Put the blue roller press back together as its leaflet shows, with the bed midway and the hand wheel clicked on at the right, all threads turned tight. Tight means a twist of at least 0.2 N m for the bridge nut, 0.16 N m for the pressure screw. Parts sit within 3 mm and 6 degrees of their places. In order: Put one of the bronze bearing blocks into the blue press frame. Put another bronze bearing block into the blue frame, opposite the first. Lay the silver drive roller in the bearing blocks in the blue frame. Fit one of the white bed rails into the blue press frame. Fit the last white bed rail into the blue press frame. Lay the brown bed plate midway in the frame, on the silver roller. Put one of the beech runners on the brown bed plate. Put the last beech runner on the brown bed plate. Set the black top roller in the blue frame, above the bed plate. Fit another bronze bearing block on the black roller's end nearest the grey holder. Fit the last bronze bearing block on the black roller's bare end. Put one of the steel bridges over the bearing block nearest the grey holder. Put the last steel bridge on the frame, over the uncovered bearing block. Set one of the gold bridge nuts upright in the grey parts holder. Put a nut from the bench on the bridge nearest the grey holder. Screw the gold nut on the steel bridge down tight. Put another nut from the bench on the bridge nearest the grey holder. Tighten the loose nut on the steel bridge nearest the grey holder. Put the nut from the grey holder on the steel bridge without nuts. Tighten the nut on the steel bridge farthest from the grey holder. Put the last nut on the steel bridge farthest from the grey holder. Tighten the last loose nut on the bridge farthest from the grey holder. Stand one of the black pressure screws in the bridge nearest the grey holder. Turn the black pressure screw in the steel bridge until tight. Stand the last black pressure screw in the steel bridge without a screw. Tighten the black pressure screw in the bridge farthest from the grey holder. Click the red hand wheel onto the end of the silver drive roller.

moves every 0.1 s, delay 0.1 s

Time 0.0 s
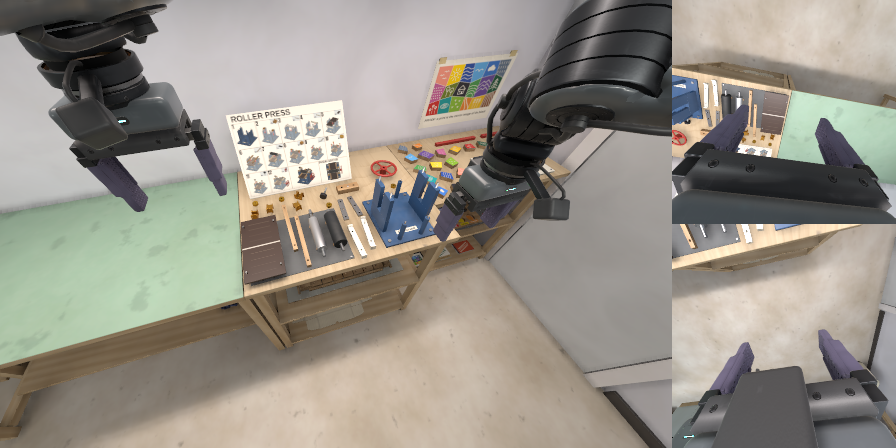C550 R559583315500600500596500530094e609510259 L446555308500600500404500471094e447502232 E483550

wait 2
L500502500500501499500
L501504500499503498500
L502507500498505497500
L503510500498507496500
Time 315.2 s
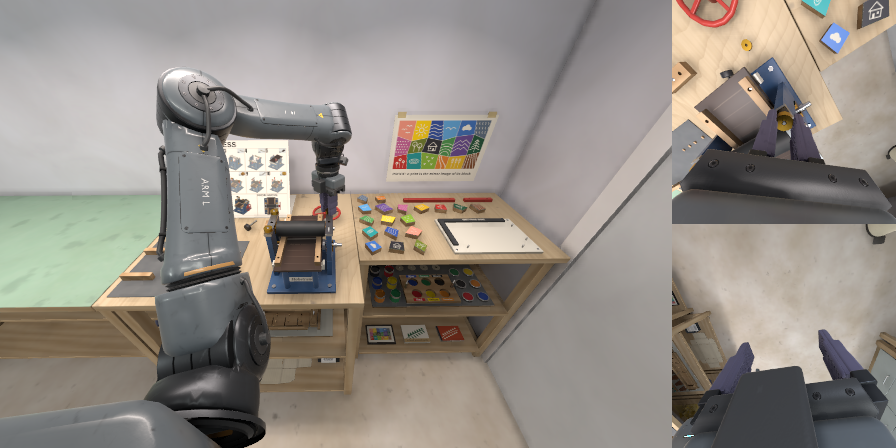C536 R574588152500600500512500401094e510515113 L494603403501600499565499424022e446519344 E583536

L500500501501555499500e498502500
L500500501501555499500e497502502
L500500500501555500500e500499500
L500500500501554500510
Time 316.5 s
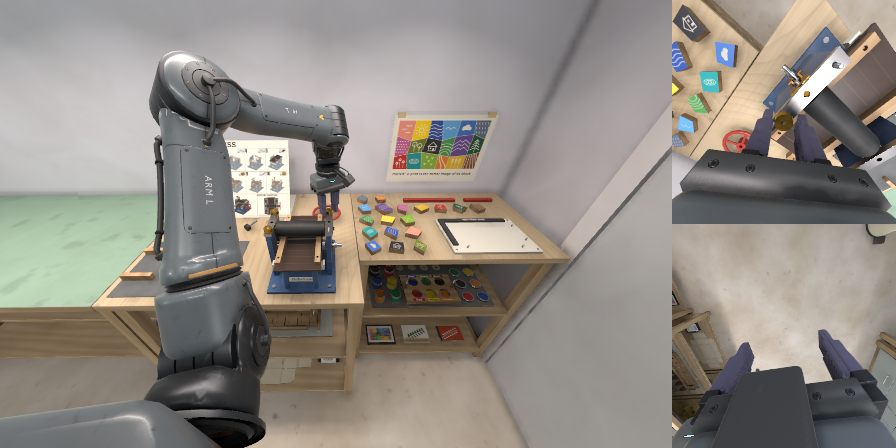C536 R574588152500600500512500401094e510515113 L494603403501600500414501449032e450514340 E583536

L500500500499454500500
L500500500500446500500
L500500500500446500500
L500500500499446500500
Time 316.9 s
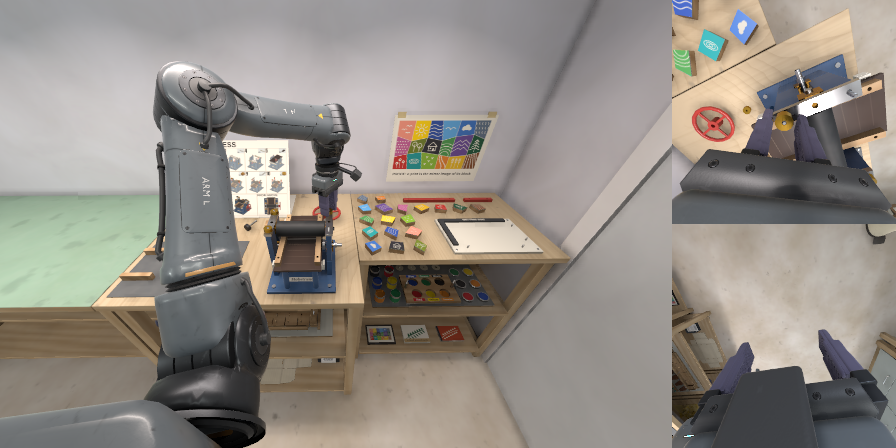C536 R574588152500600500512500401094e510515113 L494603403501600500454500411032e447517343 E583536

L500500500499445500500
L500500500500445500500e495508506
L500501500500446500500e499502501
L500500500499446500500e501500500
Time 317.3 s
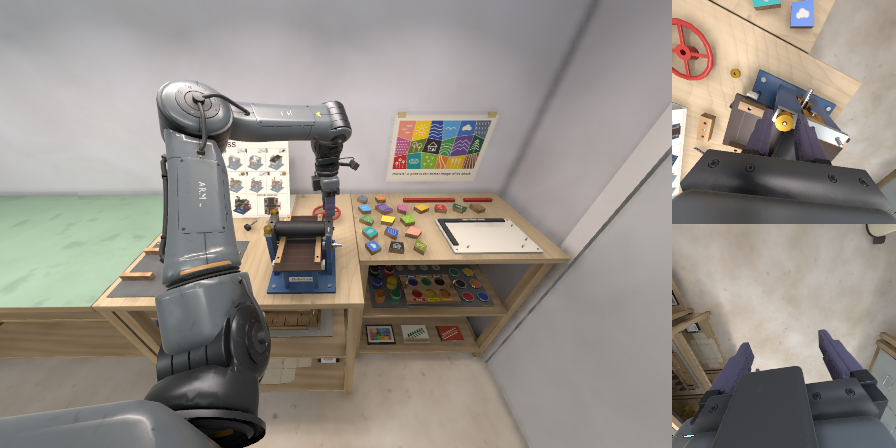C536 R574588152500600500512500401094e510515113 L494603403501600500535499406032e444522347 E583536

L500500500499446500500e501499500
L500500500500445500500e501499500
L500500500500445500500e499501501
L500500500499446500500e500500500
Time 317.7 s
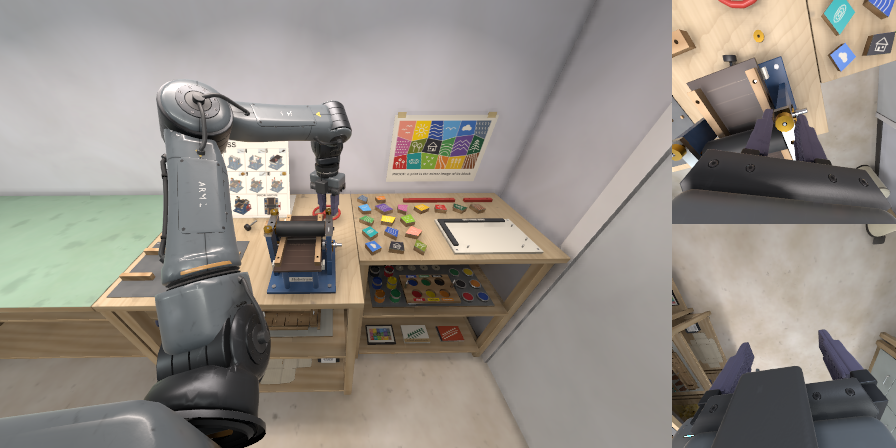C536 R574588152500600500512500401094e510515113 L494603403501600500593499463032e444522347 E583536

L500500500499446500500e500501501
L500500500499445500500e500501500
L500500500500445500500e501498499
L500500500500446500500e501499500
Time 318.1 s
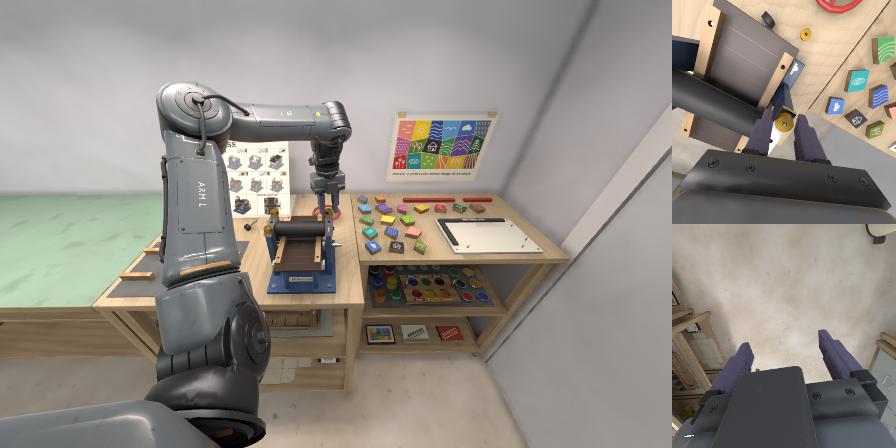C536 R574588152500600500512500401094e510515113 L494603403501600500590499544032e444522347 E583536

L500500500499446500500e500500501
L500500500499445500500e501500500
L500500500499445500500e501500500
L500500499499446500500e501500500
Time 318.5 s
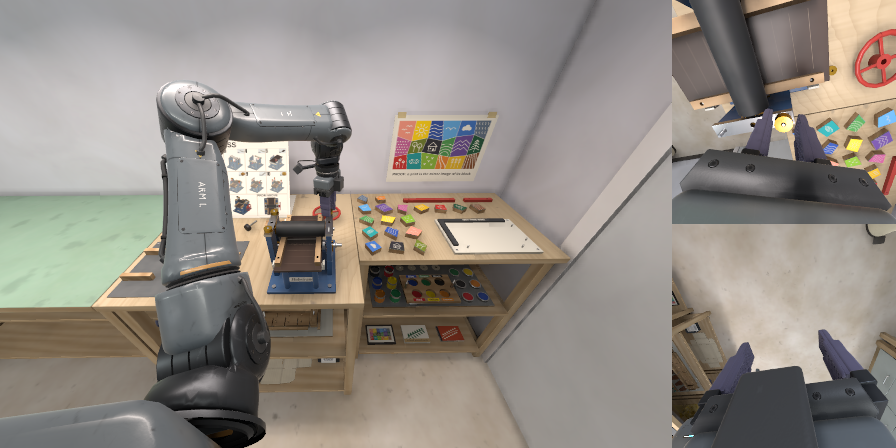C536 R574588152500600500512500401094e510515113 L494603403501600500527500596032e444522347 E583536

L500500500499446500500e501499499
L500500500500445500500e500501501
L500500500500445500500e500500500
L500500500499446500500e500501501
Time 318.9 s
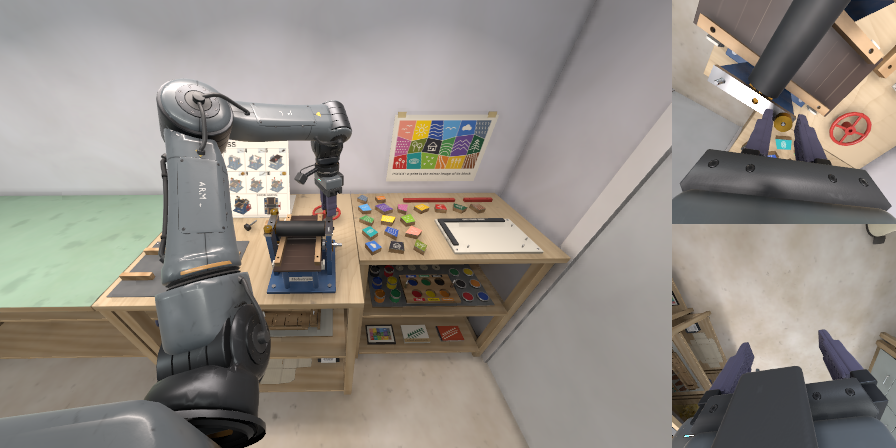C536 R574588152500600500512500401094e510515113 L494603403501600500447501584032e444522347 E583536

L500500500499446500483e500501501
L500500500500446500500e498503502
L500500500500449500500e499501501
L500500500499468500500
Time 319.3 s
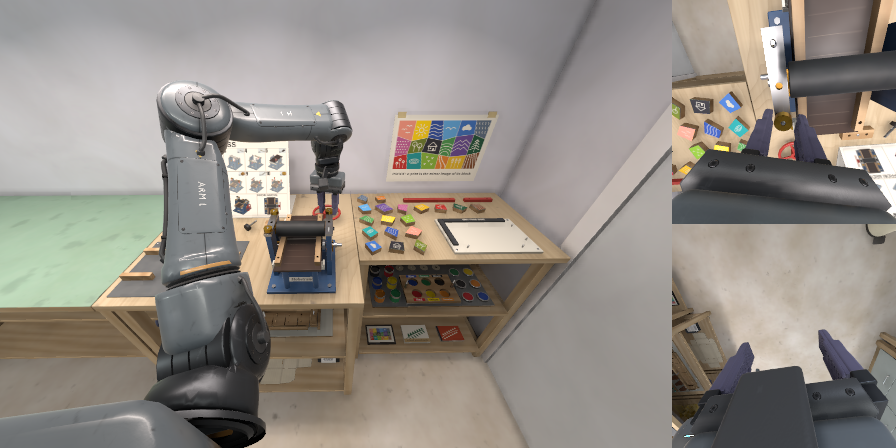C536 R574588152500600500512500401094e510515113 L494603403501600500402501517031e443523347 E583536

L499501500500493500500
L500501500500522500500
L499501500500545500500
L499501500501553500490
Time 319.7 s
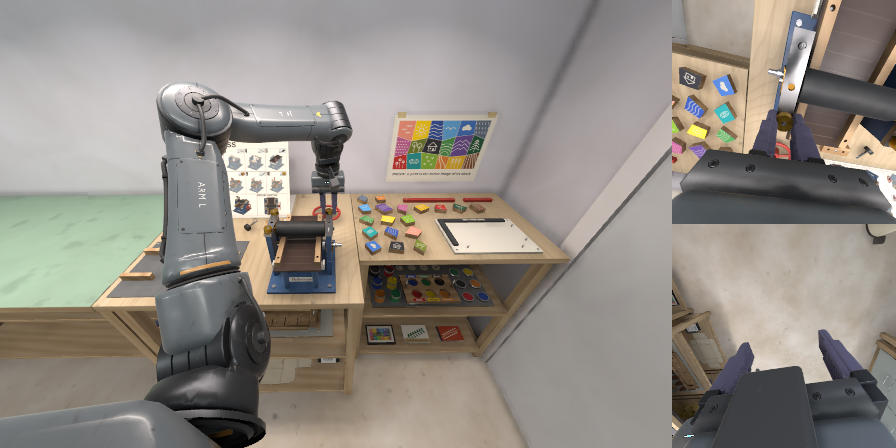C536 R574588152500600500512500401094e510515113 L494603403501600500400501504022e444522347 E583536

L499501500501554500500
L499501500501555500500e503496497
L499501500501555500500e500501501
L499500500501555500500e500501501
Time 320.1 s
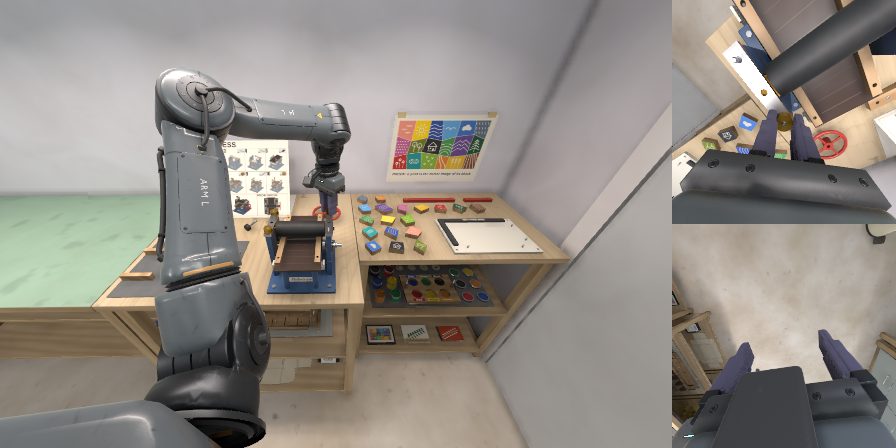C536 R574588152500600500512500401094e510515113 L494603403501600500443501582022e446519344 E583536

L499500500501555500500e500500500
L499500500501555500500e500500500
L499500500501554500500e499500500
L499500500501554500500e499499500
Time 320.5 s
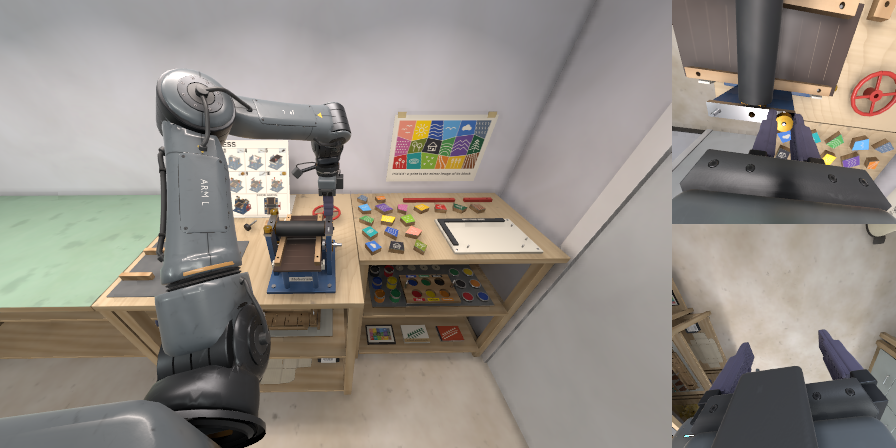C536 R574588152500600500512500401094e509515113 L494603403501600499514501599022e446519344 E583536

L499500500502555500500e499499499
L499500500502555500500e498500499
L499500500501554500500e497502501
L499500500501554499500e498500500
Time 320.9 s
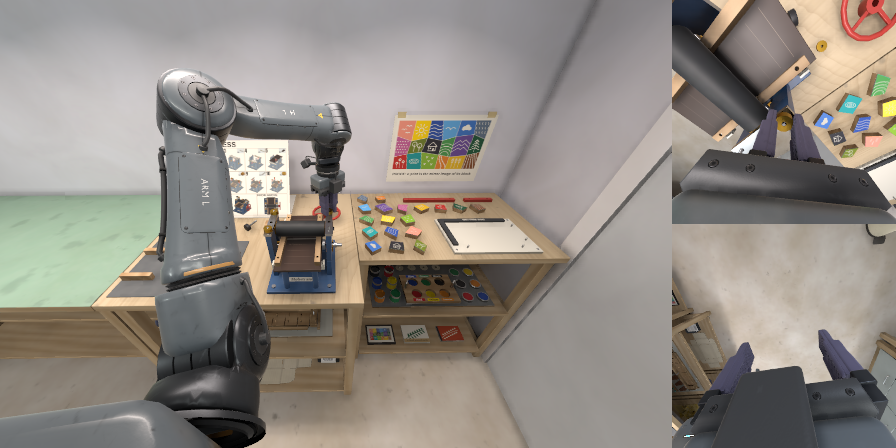C536 R574588152500600500512500401094e510515113 L494603403501600500583500556022e446519344 E583536

L499500500501554499500e499498498
L499500500501554500500e498501500
L499500500501555500500e499500500
L499500500501555500500e499499499
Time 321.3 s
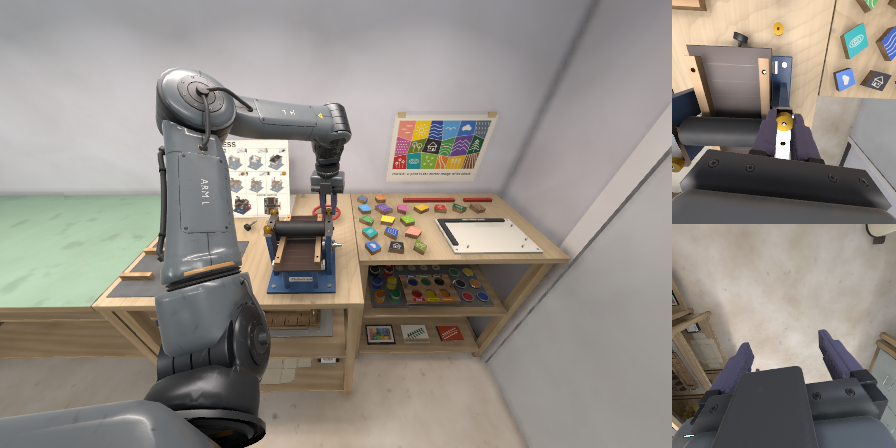C536 R574588152500600500512500401094e509515113 L494603403501600500597499477022e446519344 E583536

L499500500501554500500e498501500
L499500500501554500500e498502501
L499500500501555500500e500499499
L499500500501555500500e500499500
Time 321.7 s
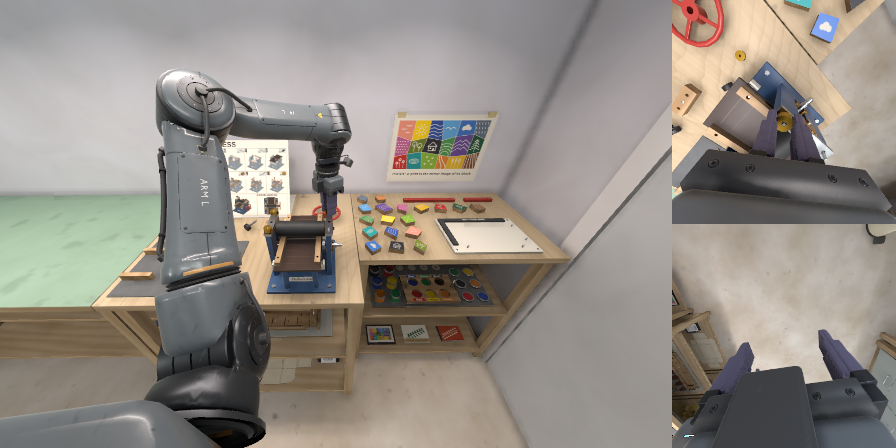C536 R574588152500600500512500401094e510515113 L494603403501600500548499412022e446519344 E583536

L499500500501554500500e499501501
L499500500501554500500e501498499
L499500500501555500510
L499500500501555500500
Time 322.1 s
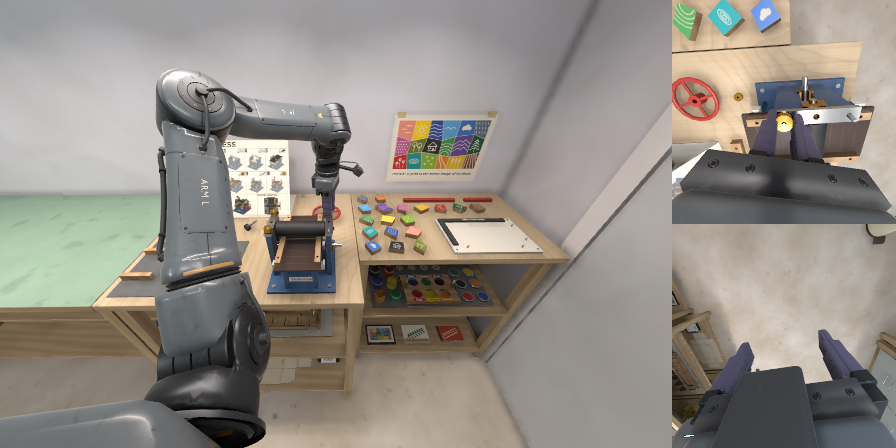C536 R574588152500600500512500401094e510515113 L494603403501600499467500406022e446519344 E583536

L499500500501551500500
L500500500501531500500
L501499500501510500500
hold
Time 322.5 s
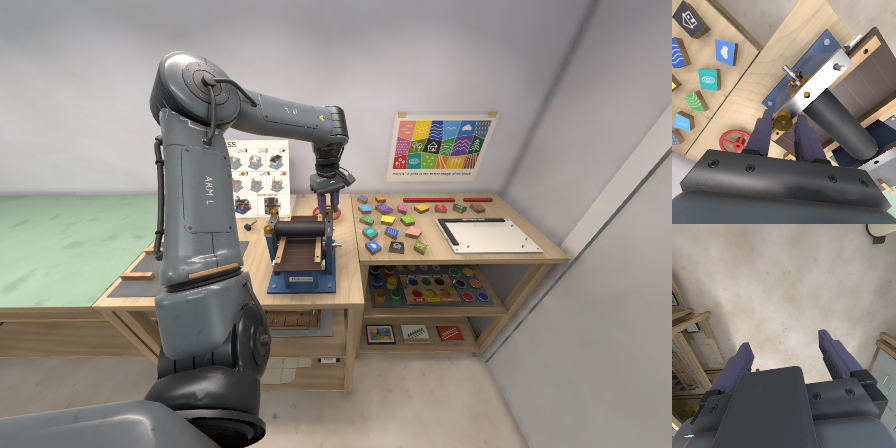C536 R574588152500600500512500401094e510515113 L494603403501600500414501448032e450514340 E583536

L500500500500500500500
hold
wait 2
L500500501500478500500
L500500501499455500500e489513511
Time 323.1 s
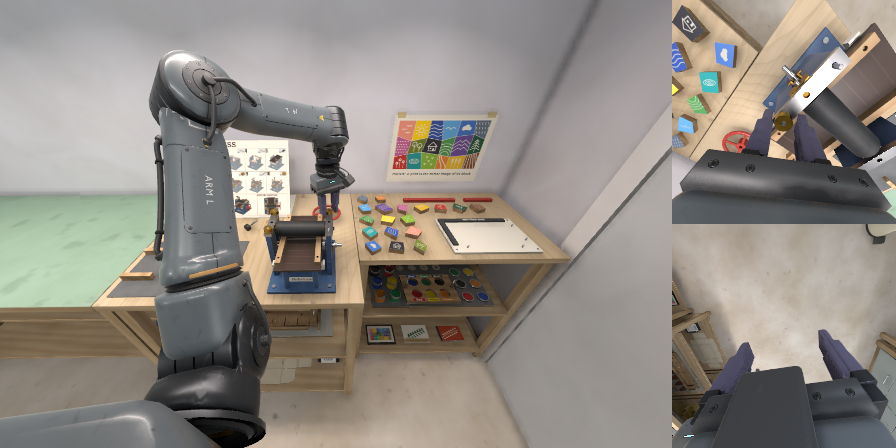C536 R574588152500600500512500401094e510515113 L494603403501600500414501449032e450514340 E583536

L500500500499447500500
L500500499500447500500
L500500500500448500500
L500500500499447500500
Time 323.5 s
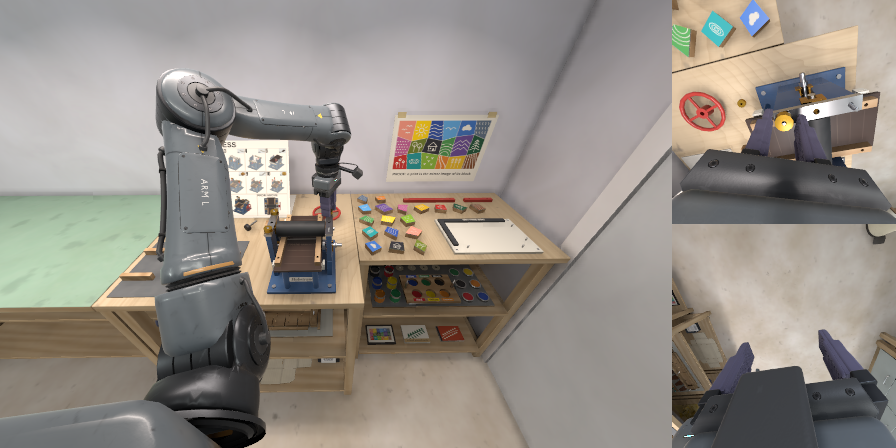C536 R574588152500600500512500401094e510515113 L494603403501600500481500402032e444521346 E583536

L500500500499447500500e498506504
L500500500500448500500e499502501
L500500500500448500500e500500500
L500500500499447500500e502497499
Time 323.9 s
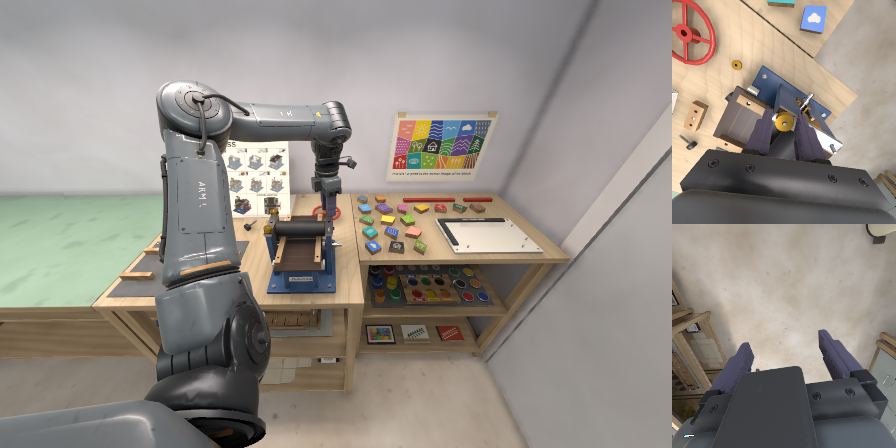C536 R574588152500600500512500401094e510515113 L494603403501600500549499413032e444522347 E583536

L500500500499447500500e501499500
L500500500500447500500e500500500
L500500500500447500500e501500500
L500500500499447500500e500501501
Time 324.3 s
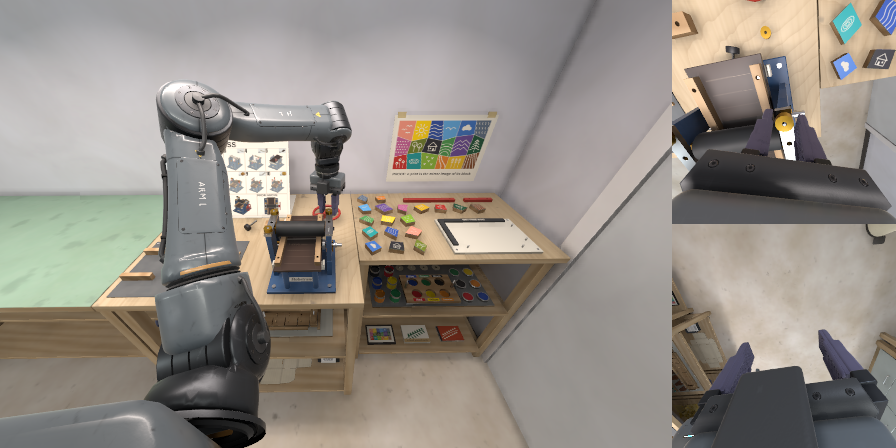C536 R574588152500600500512500401094e510515113 L494603403501600500597499476032e444522347 E583536

L500500500499447500500e501500500
L500500500499447500500e500500501
L500500500499448500500e500500501
L500500500500448500500e500500500
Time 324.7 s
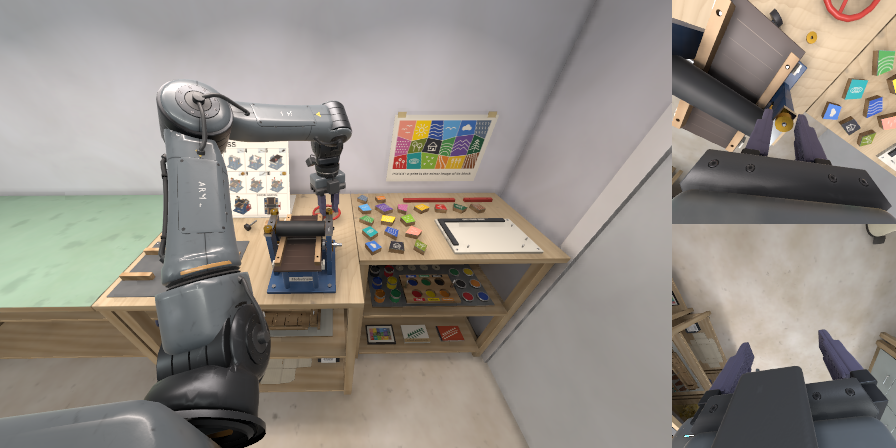C536 R574588152500600500512500401094e510515113 L494603403501600500584499554032e444522347 E583536

L500500500500447500500e499501500
L500500500499447500500e501500500
L500500500499447500500e501501501
L500500500499447500500e500500500
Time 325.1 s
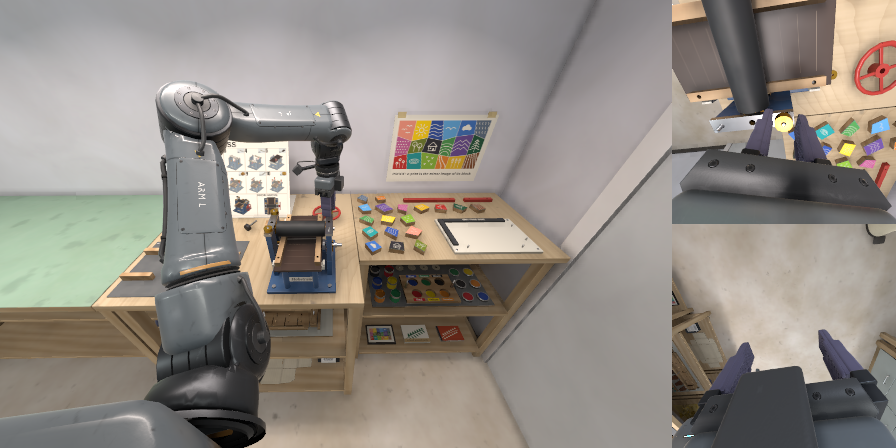C536 R574588152500600500512500401094e510515113 L494603403501600500519500598032e444522347 E583536

L500500500499447500500e501497498
L500500500499447500468e501499500
L500500500500447500500e500500500
L500500500500451500500e499501500
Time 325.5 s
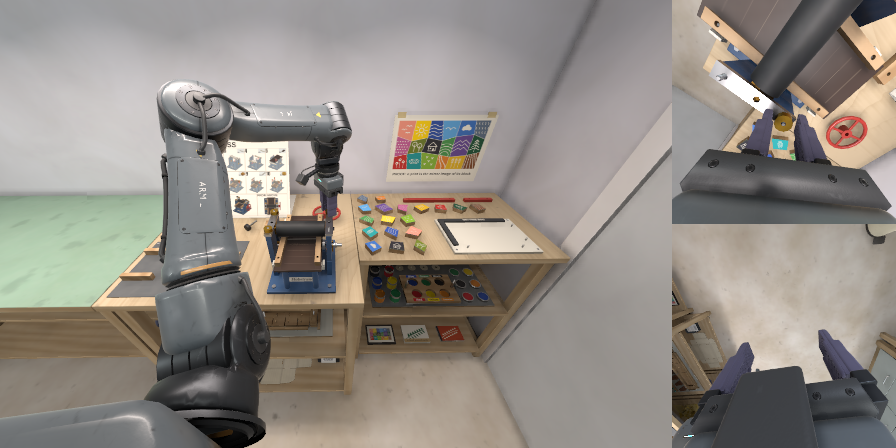C536 R574588152500600500512500401094e510515113 L494603403501600500442501581032e444522347 E583536

L500500500499470500500
L499501500500493500500
L499501500500518500500
L499501500500536500500
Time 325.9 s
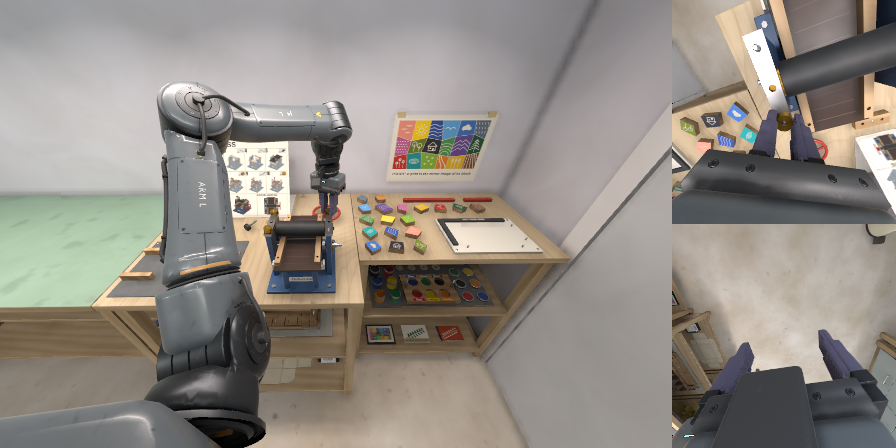C536 R574588152500600500512500401094e510515113 L494603403501600500412501547022e443523347 E583536

L499501500500543500500
L499501500501545500500
L499501500501545500500e503495496
L499501500501545500500e501499499
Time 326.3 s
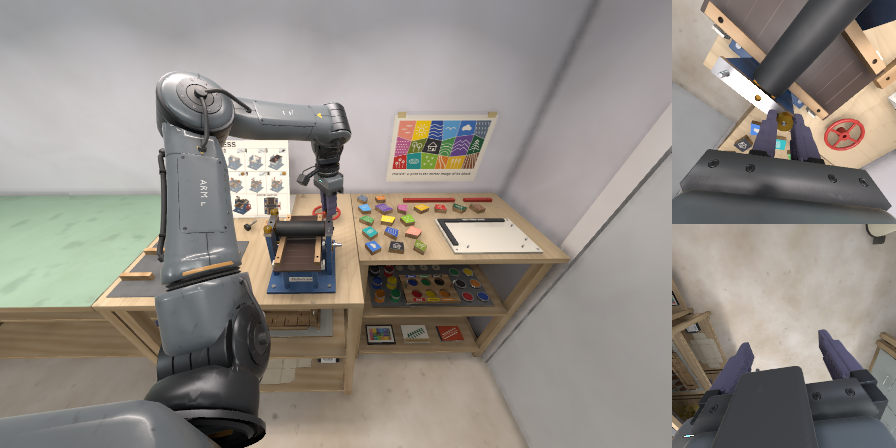C536 R574588152500600500512500401094e510515113 L494603403502600500462501592022e446519344 E583536

L499500500501545501500e500501502
L499500500501545501500
L499500500501545500500e500499500
L499500500501541500500e498502501
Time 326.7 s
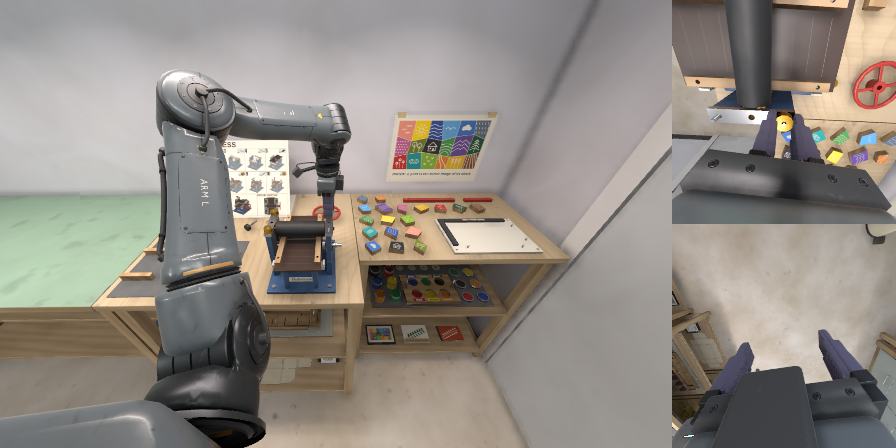C536 R574588152500600500512500401094e510515113 L494603403501600499521500598022e446519344 E583536

L499500500501525500500
hold
hold
hold
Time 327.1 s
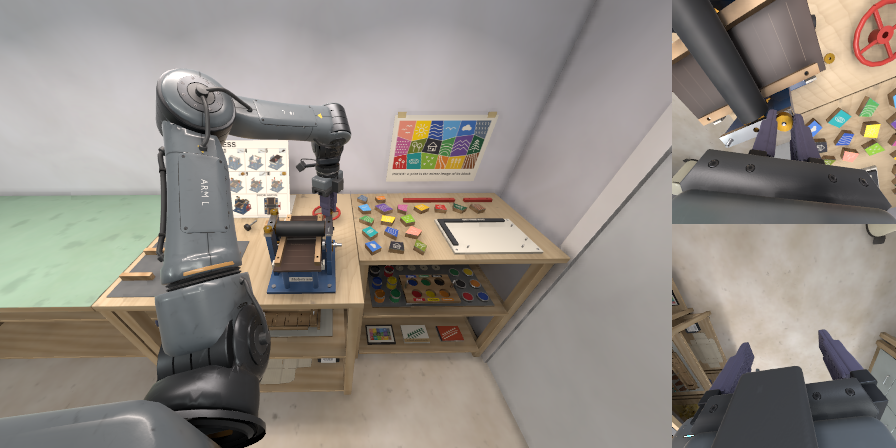C536 R574588152500600500512500401094e510515113 L494603403501600499557500582022e446519344 E583536

L499500501501522500500e499500500
L499500501501540500500e500499499
L499500501501529500500
hold
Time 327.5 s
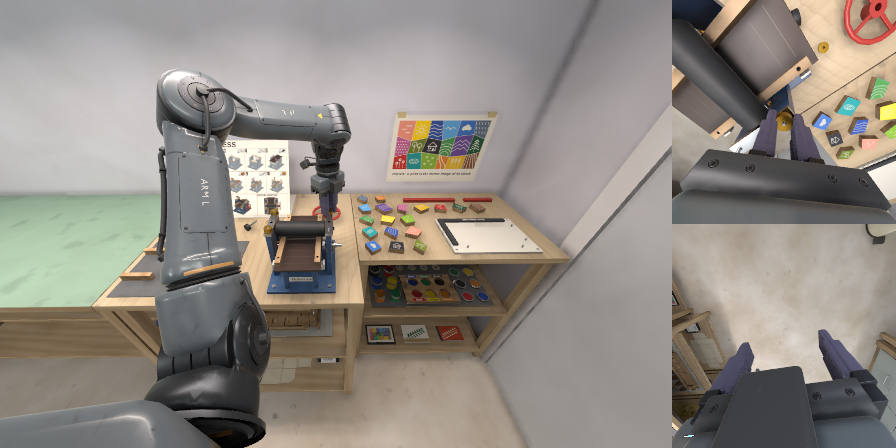C536 R574588152500600500512500401094e510515113 L494603403501600499582500558022e446519344 E583536

hold
hold
L499500500501522500500e498502501
L499500500501540500500e498502501
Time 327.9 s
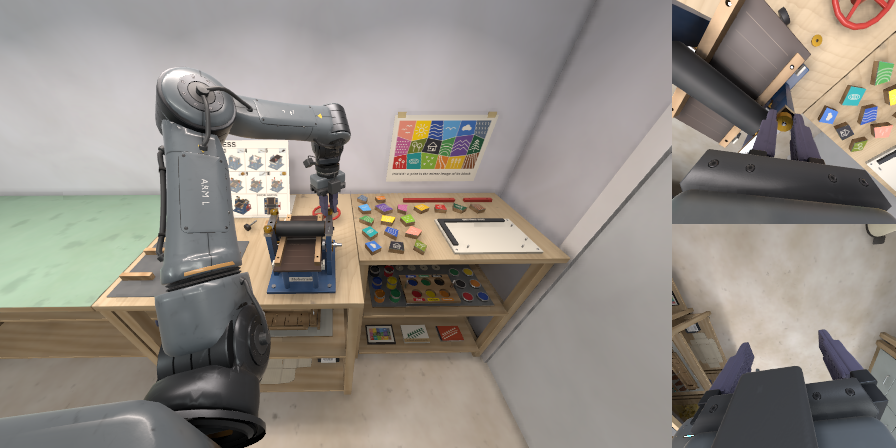C536 R574588152500600500512500401094e510515113 L494603403501600499584499555022e446518344 E583536

L499500500501529500500
L499500500500511500500
hold
L499500500500502500500
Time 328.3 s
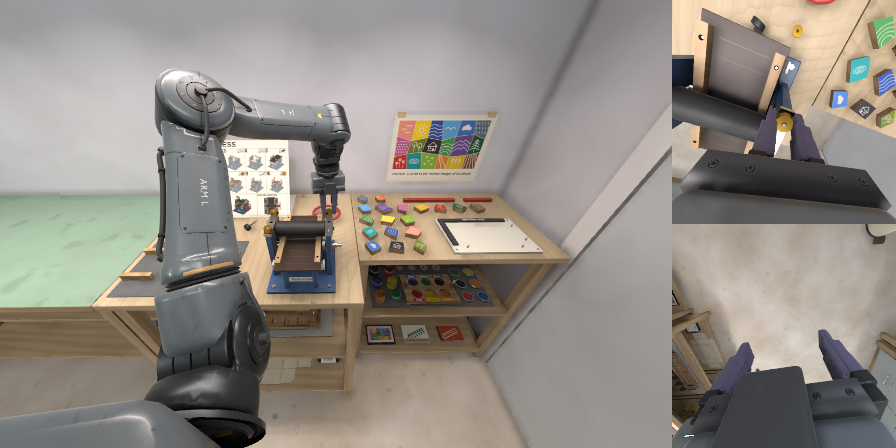C536 R574588152500600500512500401094e509515113 L494603403501600500598499520022e446519344 E583536

L500500500500502500513
hold
hold
hold
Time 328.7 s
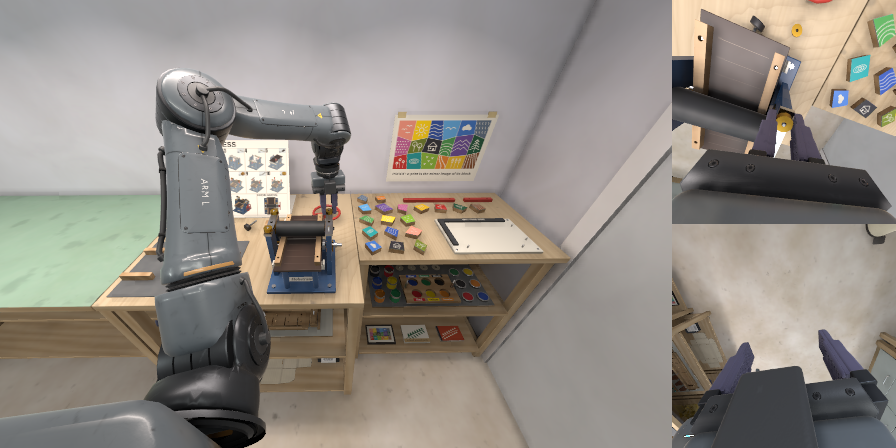C536 R574588152500600500512500401094e510515113 L494603403501600500598499519022e446519344 E583536

hold
hold
hold
hold
L500490500
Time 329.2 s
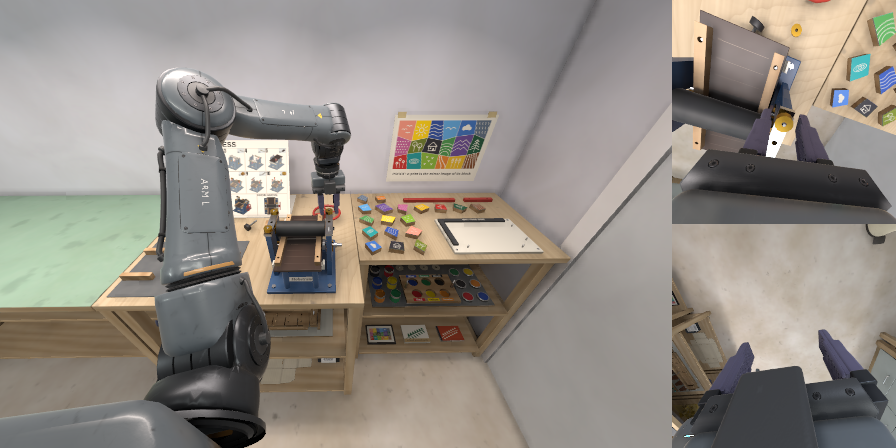C536 R574588152500600500512500401094e510515113 L494603403501600500598499518035e446519344 E583536

L500481500
L499481504
L498489508500499500506
L497500516499499500500
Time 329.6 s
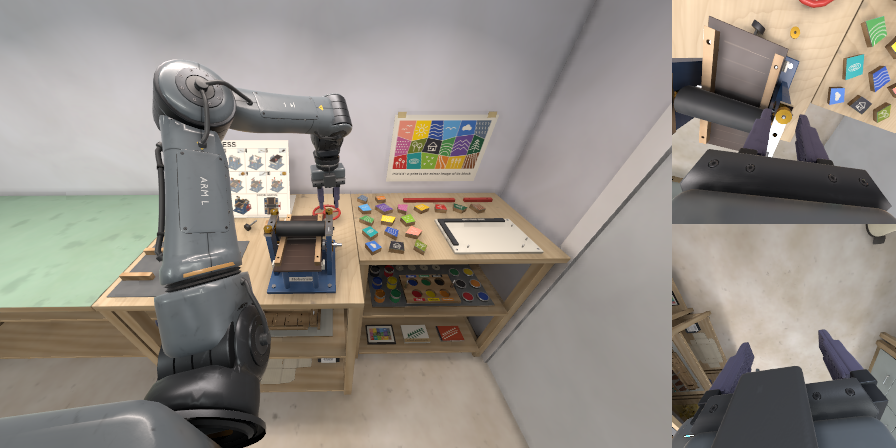C536 R574588152500600500512500401094e510515113 L494597404501600500598499518035e448516342 E583536

L496510525497499500500
L495518533496498499500
L494523539495498499500
L494527540495498499500
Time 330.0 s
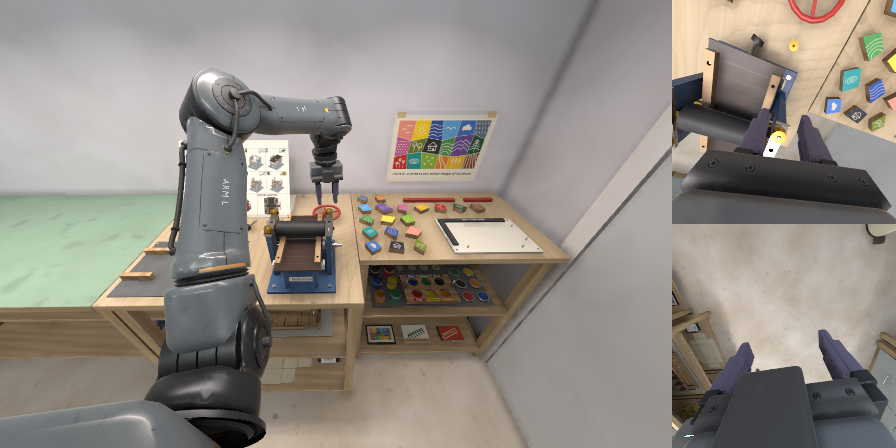C536 R574588152500600500512500401094e510515113 L492600414502600496598499520041e456520347 E583536

L495530537495498499500
L495536532495498499500
L496541527496498499500
L497545521496497499500
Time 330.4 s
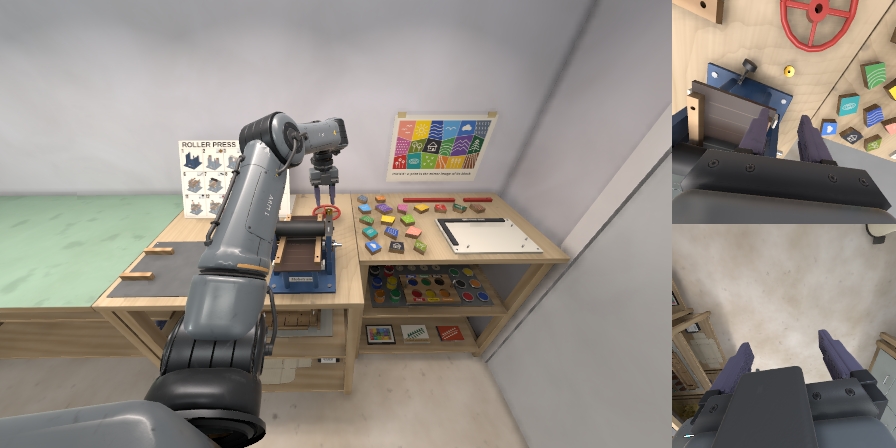C536 R574588152500600500512500401094e510515113 L490616432504599486597500523041e473542361 E583536

L499547515495497499500
L499546508496498499500
L500541504498499499500
L502531500499499499500
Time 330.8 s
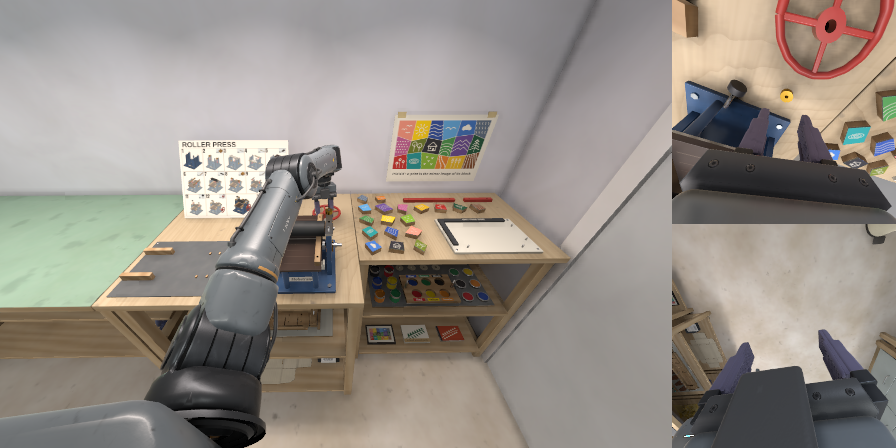C536 R574588152500600500512500401094e510515113 L488633437505598480596501526041e476556365 E583536

L502521498
L502511499
hold
hold
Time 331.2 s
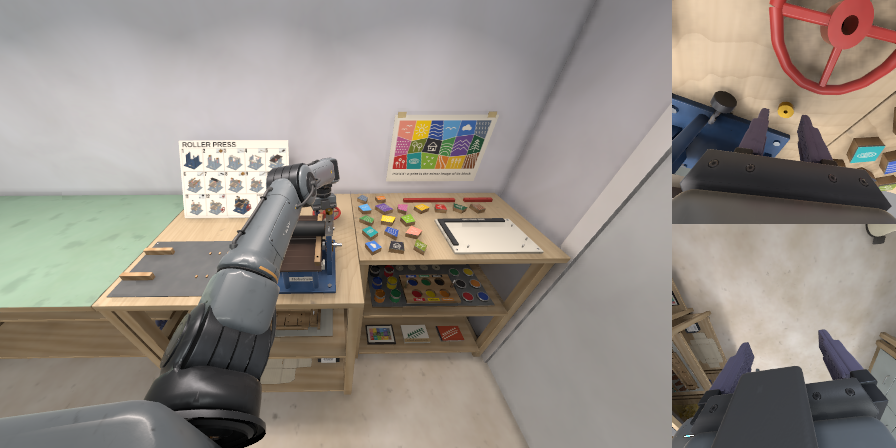C536 R574588152500600500512500401094e510515113 L489643437505598479596501527041e475561367 E583536

hold
hold
L501506499
L501513497
L501515496
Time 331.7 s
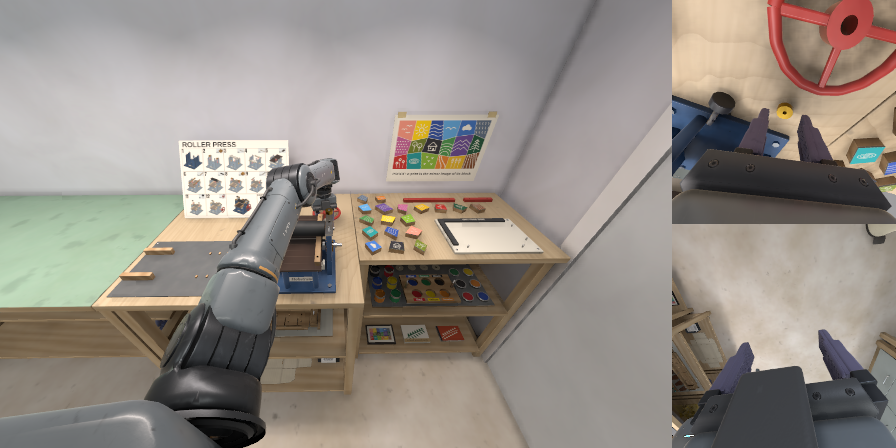C536 R574588152500600500512500401094e510515113 L489644437506598479596500527041e475562367 E583536

L501513498
L501509499
hold
hold
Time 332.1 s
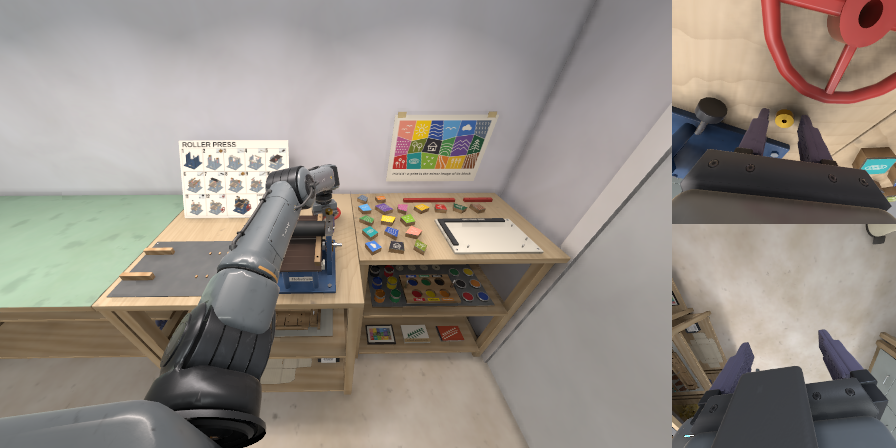C536 R574588152500600500512500401094e510515113 L490650436506598479596500527041e474563367 E583536

L500499500500500499460
L500499500500500499460
L500500500500500500460
L500500500500500500465
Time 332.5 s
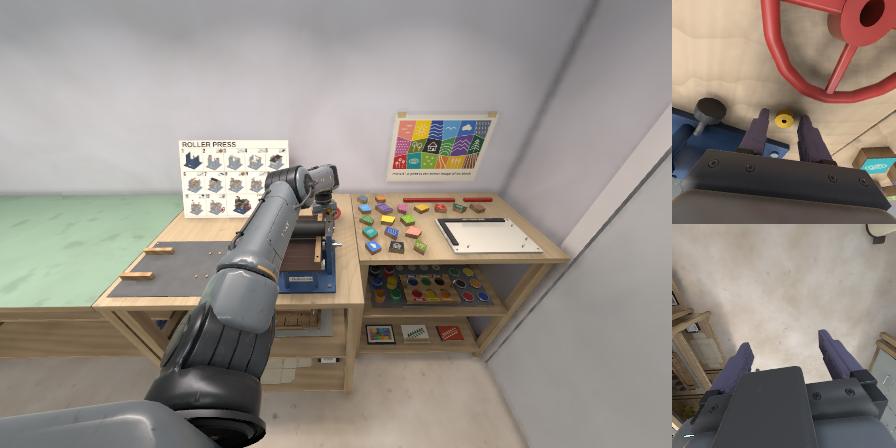C536 R574588152500600500512500401094e510515113 L490650436506598479596500527034e474563367 E583536

hold
hold
hold
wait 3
L500489502
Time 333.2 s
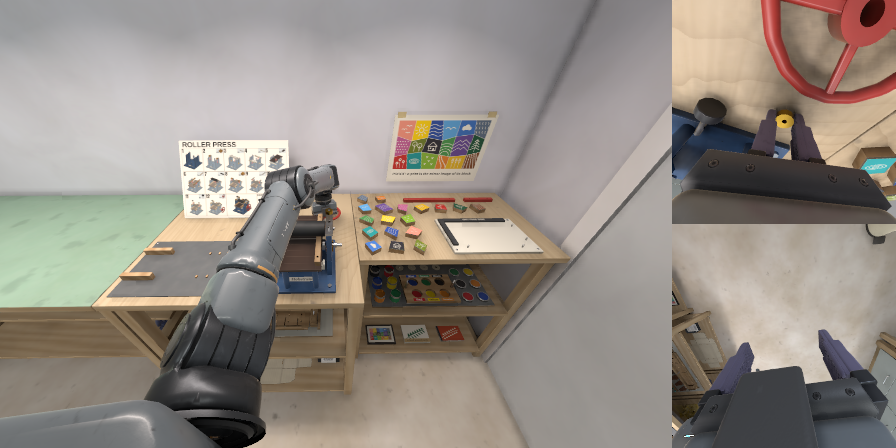C536 R574588152500600500512500401094e510515113 L490650436506598479596500527024e474563367 E583536

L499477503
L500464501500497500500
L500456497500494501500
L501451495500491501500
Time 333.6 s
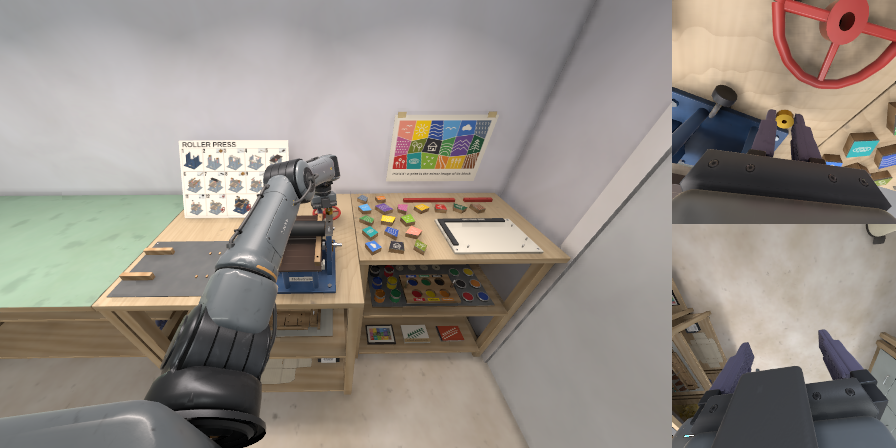C536 R574588152500600500512500401094e510515113 L490635436507598480595499532024e474556365 E583536

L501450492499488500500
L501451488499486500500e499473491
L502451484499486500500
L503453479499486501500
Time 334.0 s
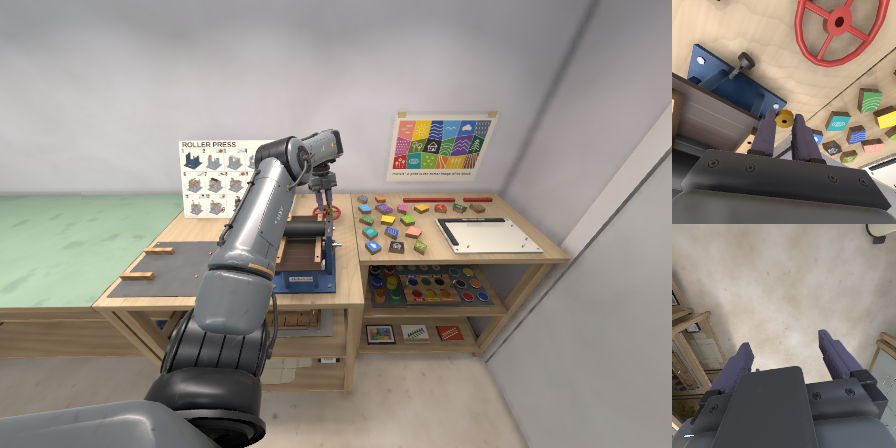C536 R574588152500600500512500401094e510515113 L490616432511598482588499548025e473546363 E583536

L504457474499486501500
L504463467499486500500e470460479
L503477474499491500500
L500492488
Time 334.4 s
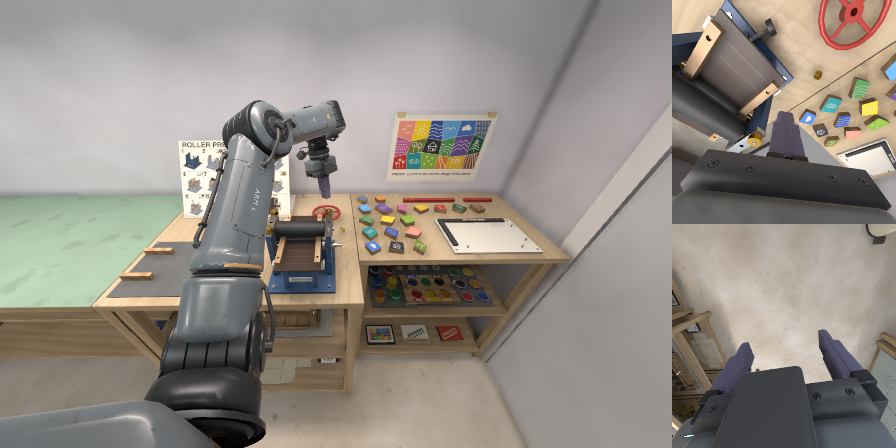C536 R574588152500600500512500401094e510515113 L492599420515598484576499564000e465530355 E583536

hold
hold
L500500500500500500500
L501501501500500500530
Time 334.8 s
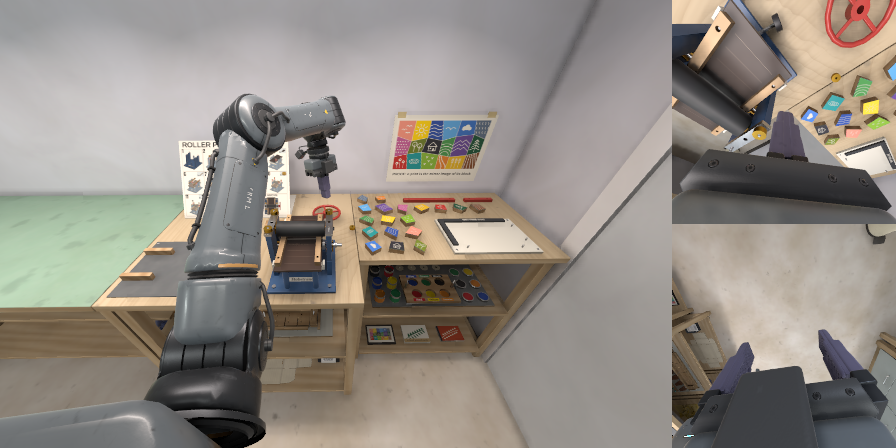C536 R574588152500600500512500401094e510515113 L492598419514598483576500565000e462528353 E583536

L506508506501502500500
L513517511502505500500
L518523515503510501500
L521528519504515502500
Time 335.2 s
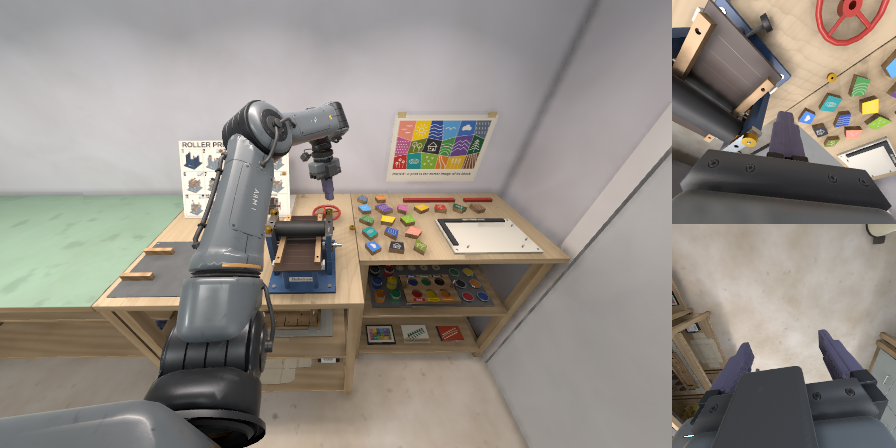C536 R574588152500600500512500401094e510515113 L496603422513598485579499561002e465530355 E583536

L523529521505517502500
L523530522506517502500
L523531522506518502500
L523532521506518502500
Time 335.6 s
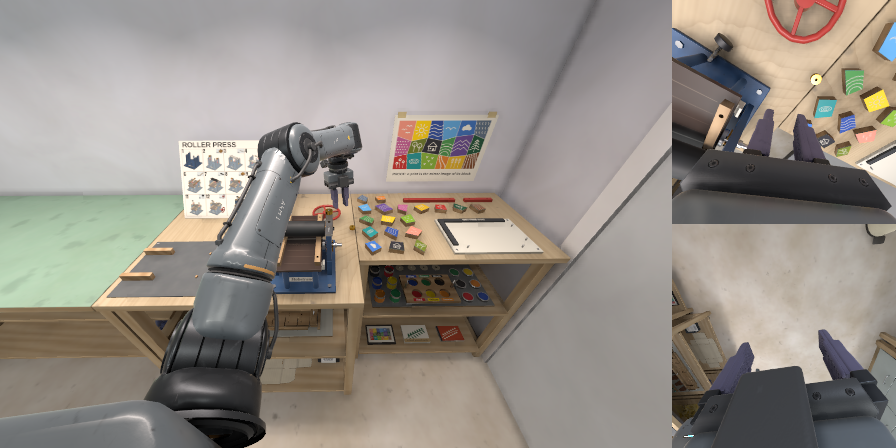C536 R574588152500600500512500401094e510515113 L505616432506599489592499538030e477539359 E583536

L522533520506518501500
L519535519506518501500
L515538515506516501500
L512538511505514501500
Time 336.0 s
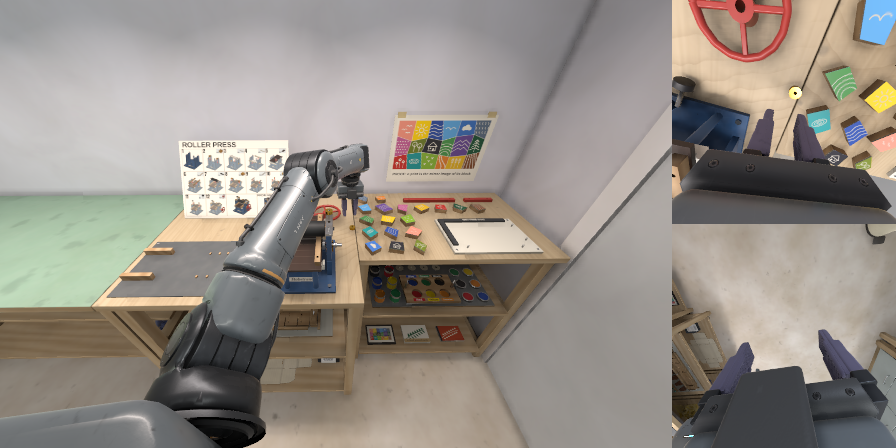C536 R574588152500600500512500401094e510515113 L514631440501600496599500512030e487552361 E583536

L507531507504509500500
L503522503
L501511501
L500504500
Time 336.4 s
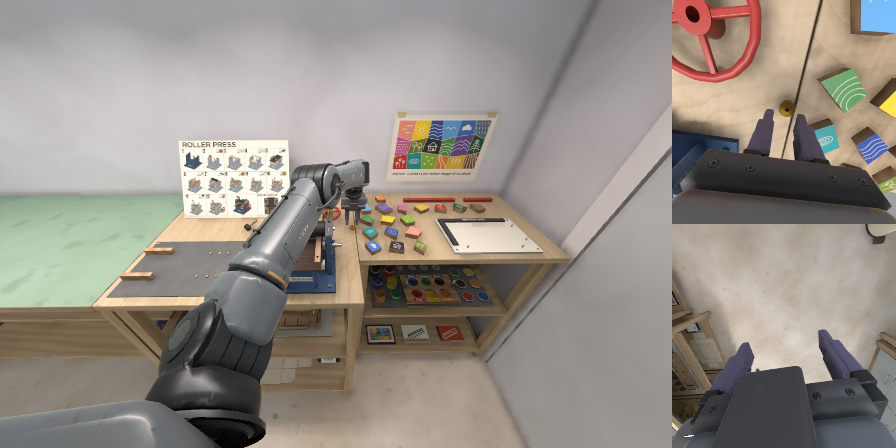C536 R574588152500600500512500401094e510515113 L516643442500600500600500501030e489559363 E583536

L501500500500500500500
L500500500
hold
hold
L500494501500500500512
